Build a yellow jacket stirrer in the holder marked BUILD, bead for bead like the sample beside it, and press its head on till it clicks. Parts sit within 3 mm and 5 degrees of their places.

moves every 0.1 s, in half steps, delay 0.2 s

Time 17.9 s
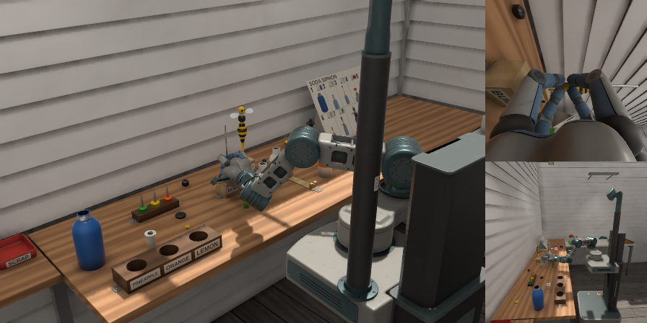C525 R482688658464502593565429527013t500484657i516500657m500516657r483500657e538640571

Ri499498500m499498499r504498498
Ri499498500m499498499r504498498
Rt500502499i499499499r503499498
Rt500501500m500499500r501500500
Rt500499500i501500500m500501500r499500500
Rt500497500i504500500m500503500r497500500
Rt500495500i506500500m500506500r495500500
Rt500487500i511500500m500512500r488500500
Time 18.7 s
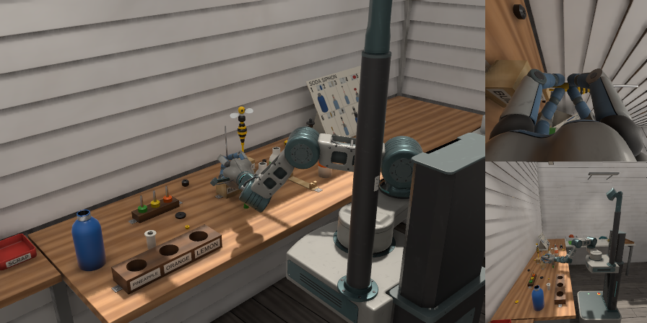C525 R482689658464502593565429527015t500483657i517500657m500517657r483500657e538641571

Ri509500501
Rt500493501i507500501r493500501
Rm500503501
hold
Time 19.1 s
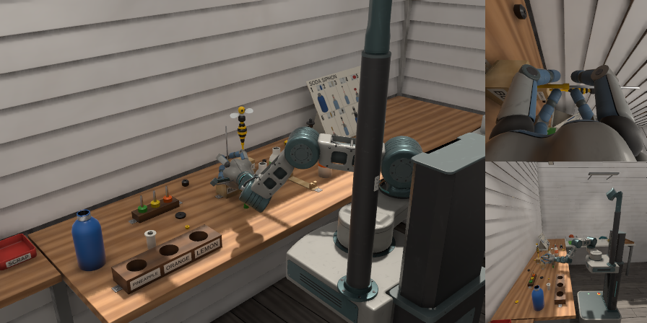C525 R482689658464502593565429527037t500471657i526500657m500527657r472500657e538641571

hold
hold
hold
hold
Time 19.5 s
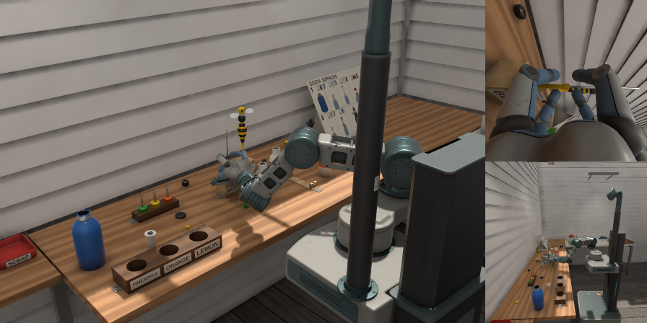C525 R482689658464502593565429527039t500471658i528500657m500529658r471500658e537641571

R512490473
R525474445499500502500
R539448438492502507500
R548430452485504513500t500499500i502500500m500501500r499500500e536404459
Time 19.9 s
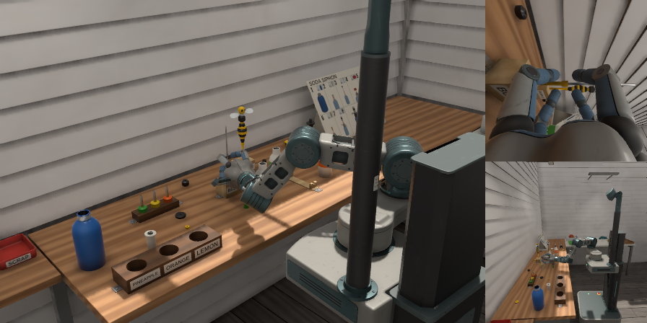C525 R483688654464502593565429527039t500471658i528500657m500529658r471500658e538640569

R555416466480506515500e538380473
R555412475478506519500i501500500e547372484
R560412490476508520500e562374495
R565414507473508521500e577380509
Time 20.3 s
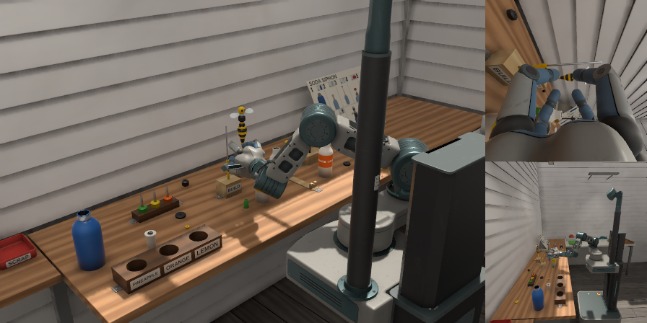C525 R494672644466509593572439533040t500470658i530500657m500530658r470500658e545621561

R565428536472508523500e585396525
R564446562472508523500
R557462578470508522500
R552476585470508522500
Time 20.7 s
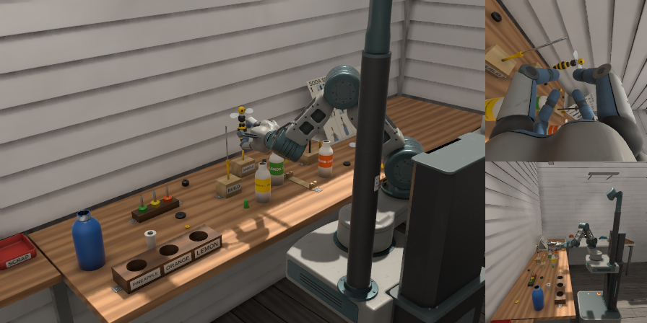C525 R507656648468522592582458539041t500470658i530500657m500530658r470500658e561596562

R543486590471506524500
R538496592471506524500
R532504594472506523500
R528512594472506523500
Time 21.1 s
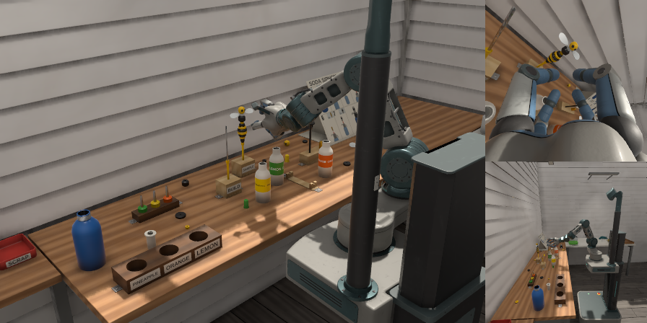C525 R517652666468535588590482540041t500470658i530500657m500530658r470500658e577588569

R522524593471506524500
R518534591471506524500
R510548590471506524500
R501560586471506524500
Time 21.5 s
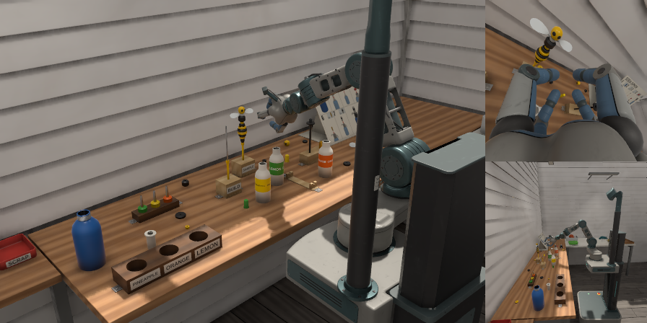C525 R523656686465547581593506537041t500470658i530500657m500530658r470500658e581589580

R492570580472506523500
R485578572472506523500
R478584567472506523500e481572586
R477588564475506522500e483582580
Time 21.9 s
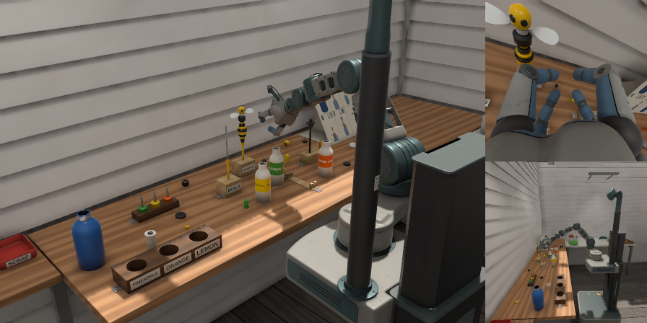C525 R523669704460557572592528529041t500470658i530500657m500530658r470500658e579598597

R477590560476506520500
R477590556478504519500
R480584544482504516500
R489576530485504513500
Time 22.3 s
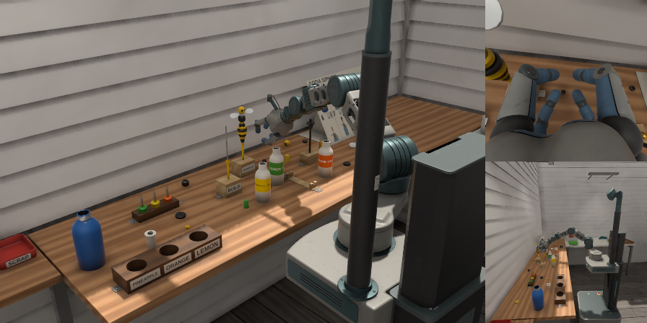C525 R518687717454563562587546518041t500470658i530500657m500530658r470500658e575614615

R493560515
R497548503497502503500
R498526499
R500510500
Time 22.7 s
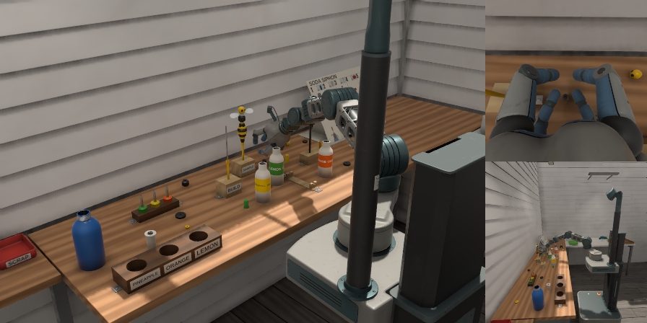C525 R516701723450564558583554512041t500470658i530500657m500530658r470500658e572627625

hold
hold
hold
hold
R503514499
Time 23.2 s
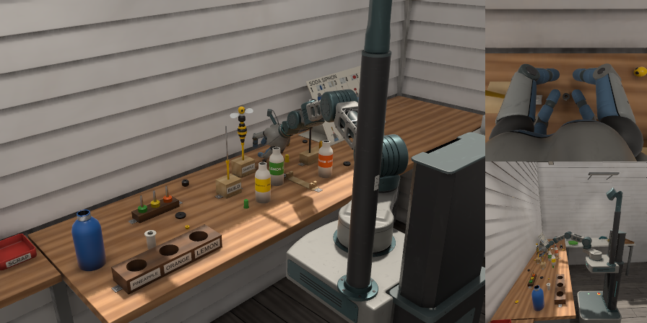C525 R516703723450564558583554512041t500470658i530500657m500530658r470500658e572629625

R503528499
R502534501
R500530500
R501526498
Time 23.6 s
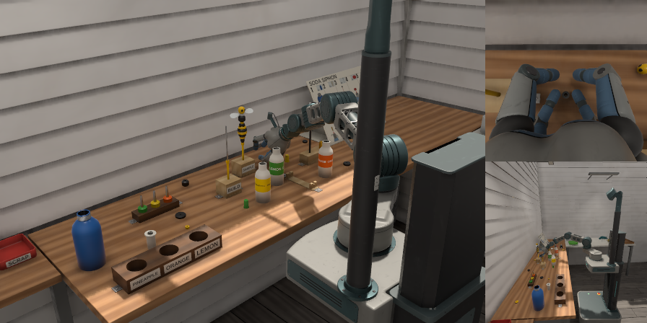C525 R516707723450565558583554511041t500470658i530500657m500530658r470500658e571631626

R500520500
R500514500
R498508499
hold
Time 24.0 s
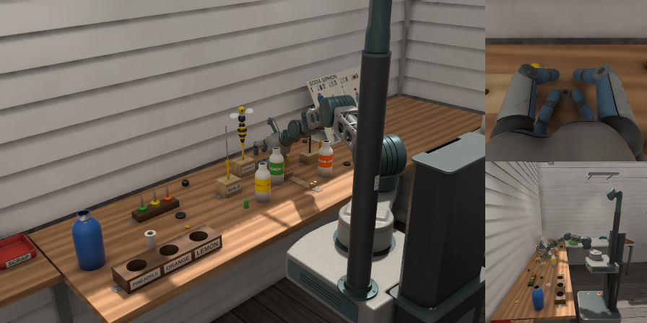C525 R516712723450565558583554512041t500470658i530500657m500530658r470500658e571634627

hold
R500500500m500501500r499500500
R500496500t500507499i494500500m500494500r506500500
R501496498t500503499i498500499m500498499r502500499
R502500496t500505498i494500498m500494498r506500498
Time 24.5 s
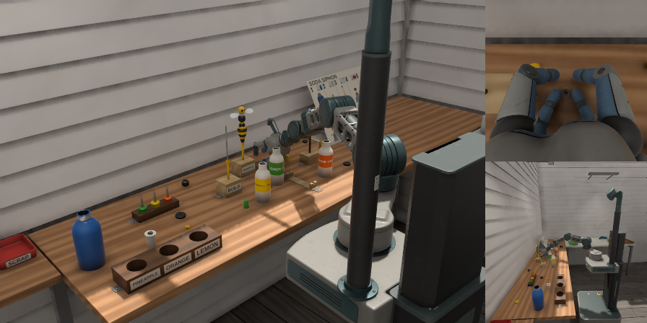C525 R516713723450564558583554512040t500470658i530500657m500529657r471500657e571635627

R502504496t500503499i495500498m500494498r505500498
R502504496t500503501i494500501m500497501r503500501
R503502499t500502501i498500501
Rt500503501i498500501m500504501r496500501
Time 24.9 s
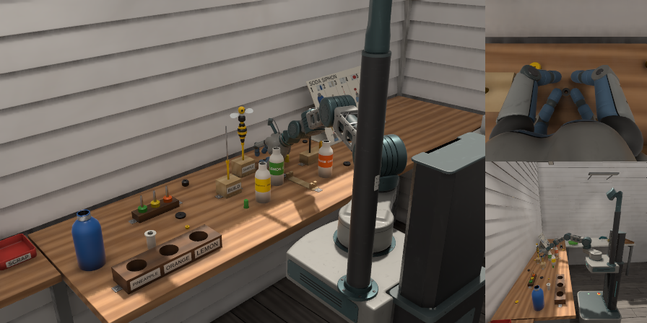C525 R516713722450565558583554511030t500475656i525500656m500524656r476500656e571634627

Rt500505500i496500500
Rt500502499i498500499m500496499r503500499
R498496499t500502498i495500498m500492498r508500498
R498490499t500501499m500491498r509500498
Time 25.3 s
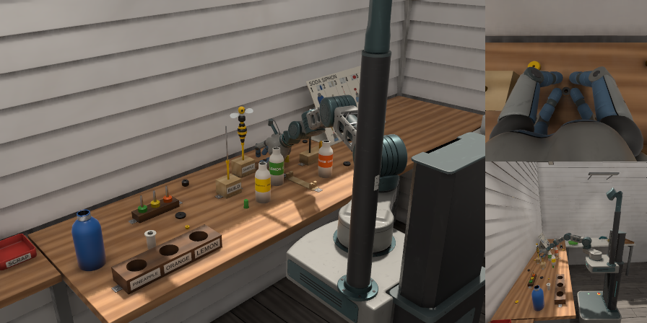C525 R517713722450565558583554511027t500479658i521500657m500525657r474500657e571634627

R500480500
R502472501e506486492
R500460500e506482492
R500454500
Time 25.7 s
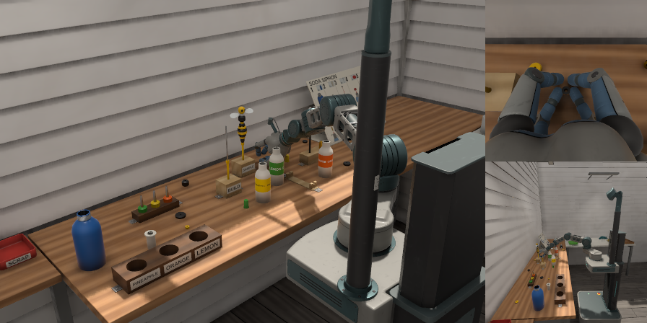C525 R517711722450564558583554512021t500481656i517500655m500521657r478500657e571633627

R498468499
hold
R500500500
hold
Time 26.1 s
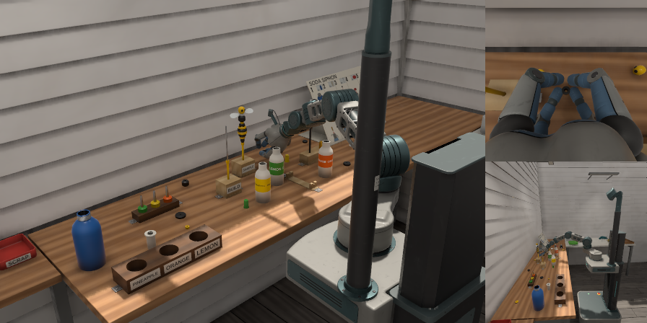C525 R517703722450564558583554511021t500481656i516500655m500521657r478500657e572629625

hold
hold
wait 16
R505470489
R511438476
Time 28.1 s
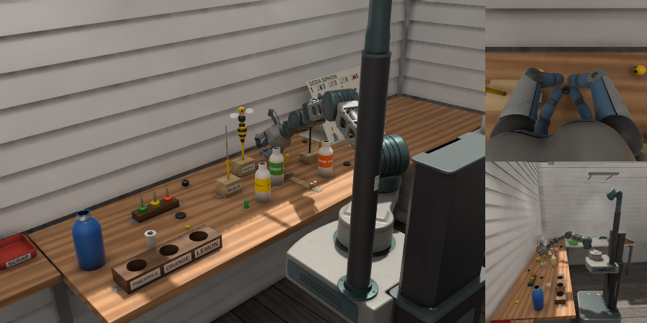C525 R517703722450565558583554511021t500481656i516500655m500521657r478500657e572628625

R520416456
R525416441
R528416434
R529418432e538430430
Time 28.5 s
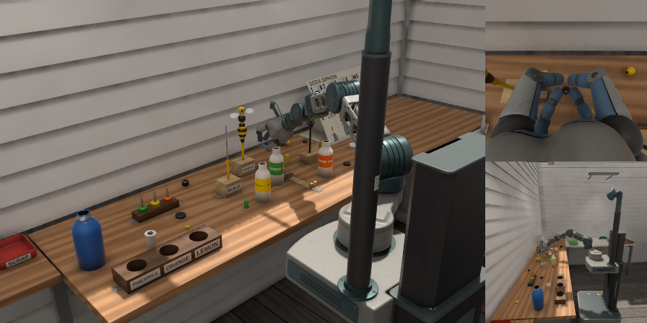C525 R519692717450564558583554512021t500481656i516500655m500521657r478500657e575618619

R523420425
R517426418
R501438410
R486454404
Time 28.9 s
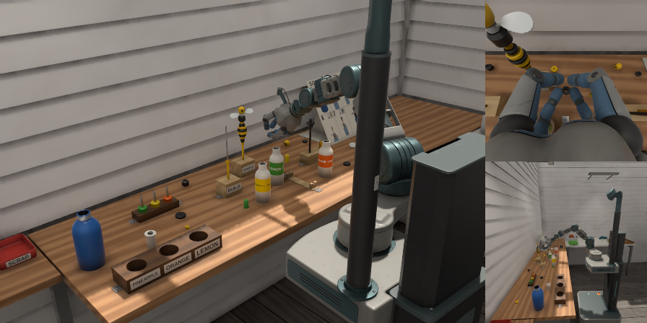C525 R525674702450564558583554512021t500481656i516500655m500521657r478500657e583602604

R465468403
R447476408
R429468424
R422454440
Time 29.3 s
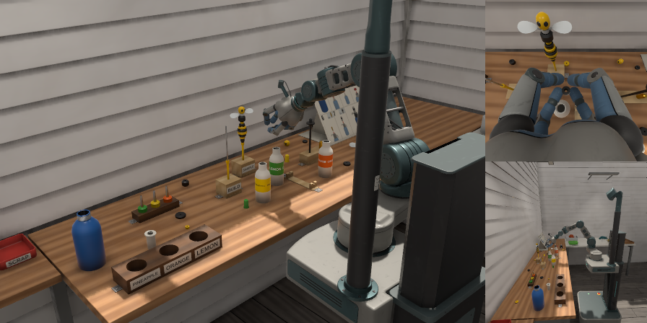C525 R522664682450564558583554512021t500482656i516500655m500521657r478500657e586591587

R417442456
R415436466
R416434473
R418438472
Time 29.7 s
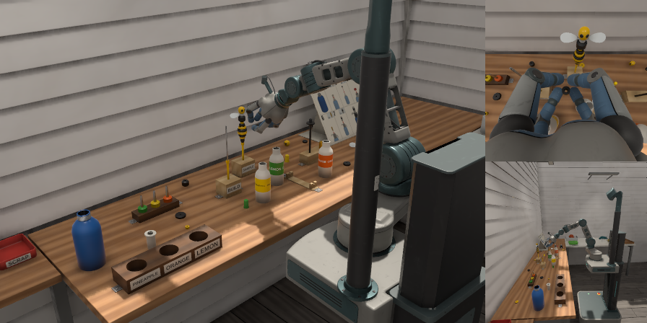C525 R506654668450564558583554512021t500482656i516500655m500521657r478500657e582586579

R434462466e475506493
R452490461e483504490
R473510462502500501500
R481516469
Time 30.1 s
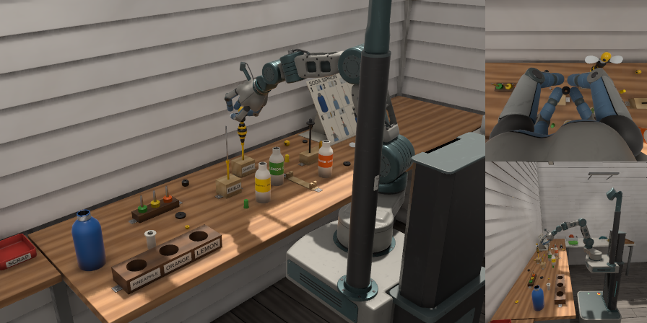C525 R489643662450565558583554512021t500482656i516500655m500521657r478500657e575585577

R490512482
hold
hold
hold
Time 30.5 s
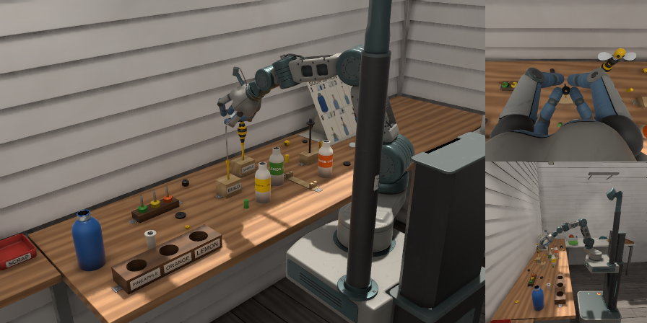C525 R485645655450564558583554512021t500482656i516500655m500521657r478500657e573585575

hold
R500500500
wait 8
R492502507
R487504514
R484504517
R486504516
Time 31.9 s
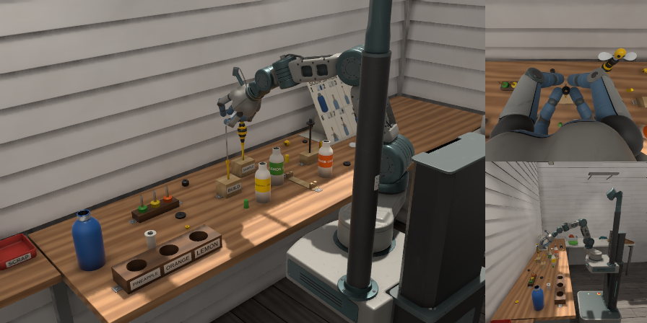C525 R485645656450564558583554512021t500482656i516500655m500521657r478500657e573585576

R491504511
R495506506
R497506503
R500506500
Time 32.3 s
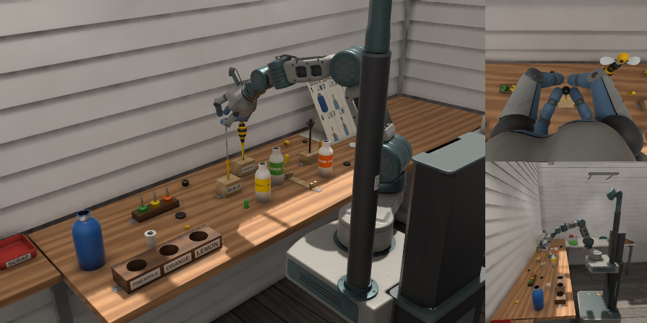C525 R482646659450564558583554512021t500482656i516500655m500521657r478500657e569587578

R500508500
R500510500
R500512500
R500514500
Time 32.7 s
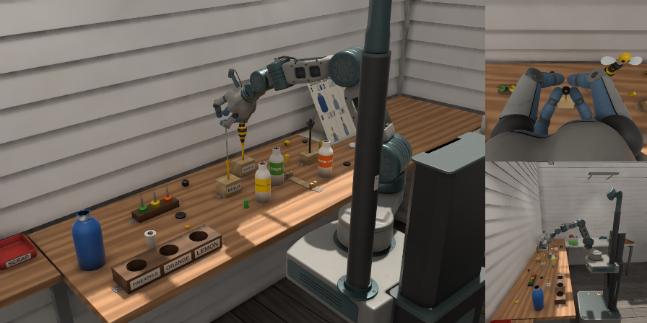C525 R481647660450564558583554512021t500482656i516500655m500521657r478500657e569587579

R500520500
R500530500
R500546500
R501562498
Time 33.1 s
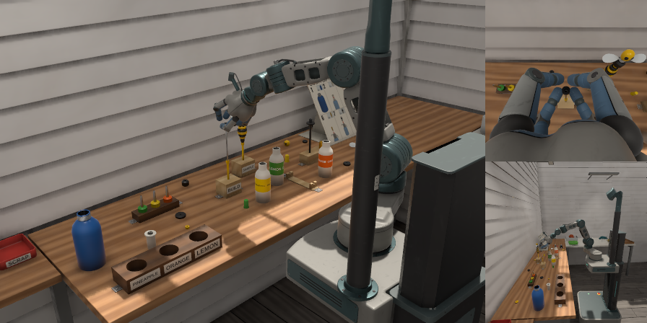C525 R481651660450564558583554512021t500482656i516500655m500521657r478500657e568587579

R500576500
R500584500
R500576500
R501560498
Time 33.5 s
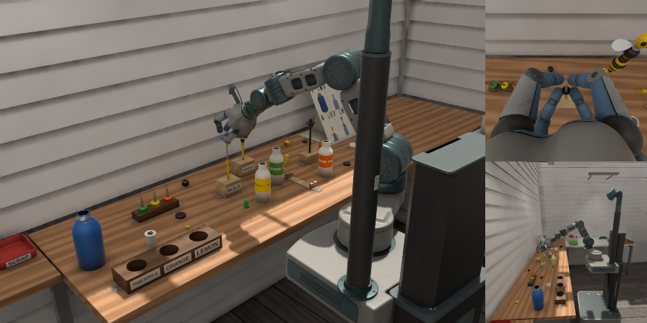C525 R481663659450564558583554512021t500482656i516500655m500521657r478500657e565590582

R503542499
R500528500
R500518500e499514502
R500512500e499514502
